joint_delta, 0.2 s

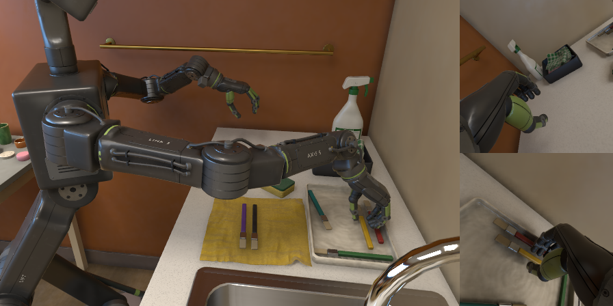R joints 84 35 -89 53 62 -62 50, 686 -344 945, -6 3 -100, 90 -43 -6, 19, tips 15 30 124, 21 64 125, 4 64 125, -12 65 121, -27 67 109. L joints 58 44 -47 118 39 -74 40, 544 139 1067, 33 -10 -94, -89 29 -35, 41, tips 15 -19 124, 21 -75 125, 4 -75 125, -13 -76 122, -28 -77 109. Torso joints 440. Base. Camera 156 -904 1483, 27 85 -46, 95 -30 0

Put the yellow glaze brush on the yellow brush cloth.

R493502501501495509505501t500500500i500499500m500500500r500500500 L500500500500500500500501t500500500i500500500m500500500r500500500l500500500 B500500500
